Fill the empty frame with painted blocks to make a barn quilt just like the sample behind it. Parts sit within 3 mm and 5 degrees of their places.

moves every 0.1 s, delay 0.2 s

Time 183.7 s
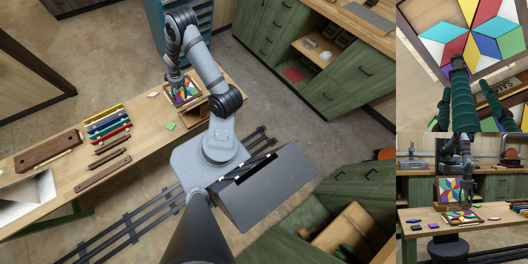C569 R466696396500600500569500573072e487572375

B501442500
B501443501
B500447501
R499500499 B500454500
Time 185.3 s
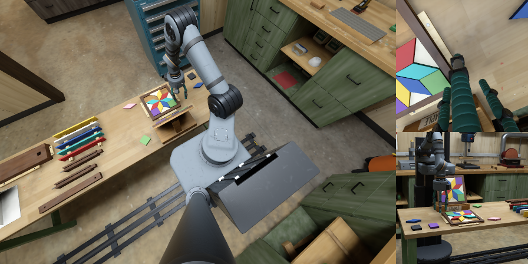C569 R466696396500600500569500572072e484572373

R517499519500511500500
R527500529500516500500
R533500535500520500500
R534500537500522500500
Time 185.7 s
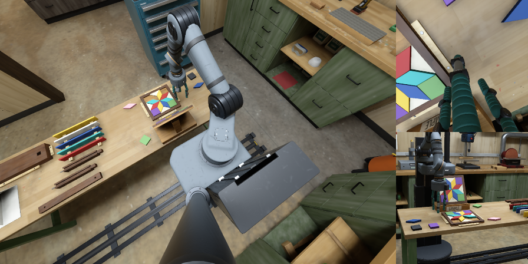C569 R471696402500600500577500564060e489573377

R534500538501522500500
R534501538501522500500
R534503537501521500500
R529506532501518500500
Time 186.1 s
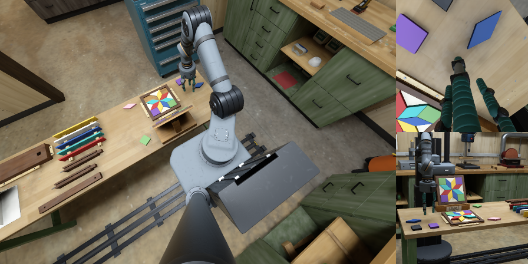C569 R486696418500600500594500535060e501577385

R523509526501515500500
R514511517501511499500
R507510508501507499500
R502506503501503500500
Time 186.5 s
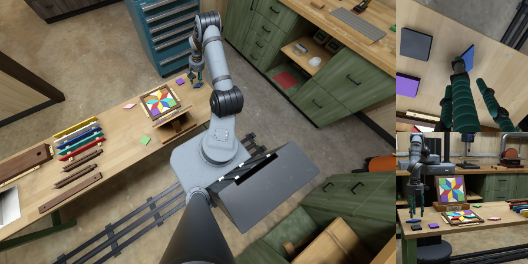C569 R498699431500600500600501509060e507585391

hold
hold
hold
hold
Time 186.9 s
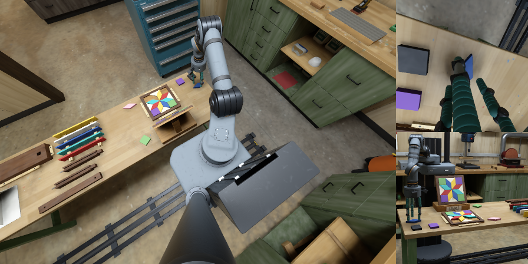C569 R499701433500600500600500504060e508587391

hold
R500504498
R500508497499501500500
R500509497
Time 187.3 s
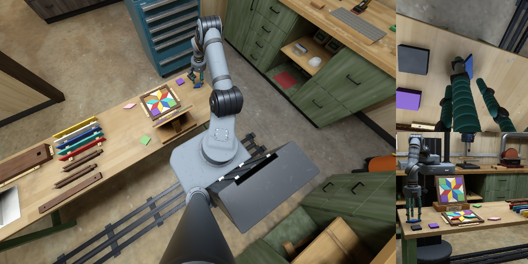C569 R499701433500600500600500504060e508587391

R500508499
hold
hold
R500500500501500500479
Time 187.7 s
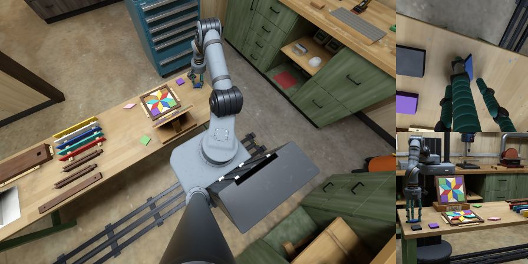C569 R499705431500600499600500503060e508589392

hold
hold
hold
hold
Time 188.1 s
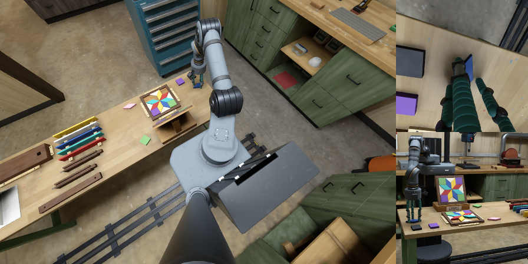C569 R499705431500600500600500503049e508589392

hold
R500500500500500500493
hold
hold
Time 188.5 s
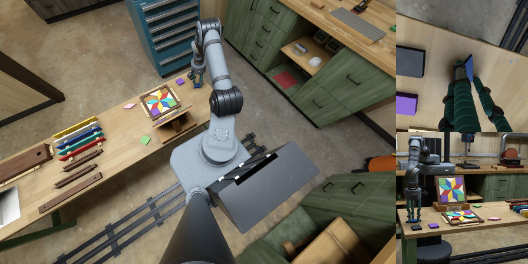C569 R499705431500600500600500503045e508589392

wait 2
R500492501
R498484500500501500500
R491480496499505500500
R480480491499511499500
R462484486500517499500
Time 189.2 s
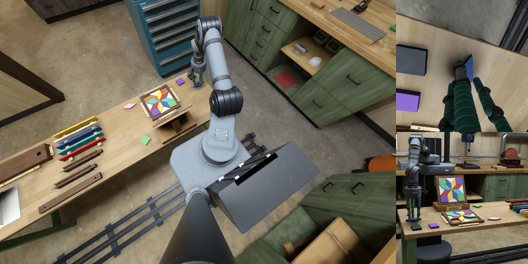C569 R499700431500600500600500502045e507584390

R446491481500522500500
R441496478499523500500
R441499478499523500500
R441500478500523500500
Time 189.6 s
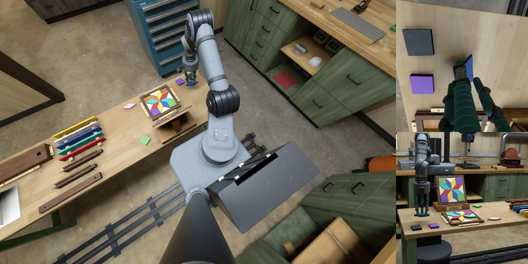C569 R480694425500600500597500474045e492579385

R442500479500523500500e462504485
R441500479500524501500
R441500478500524501500
R441500478500523500500
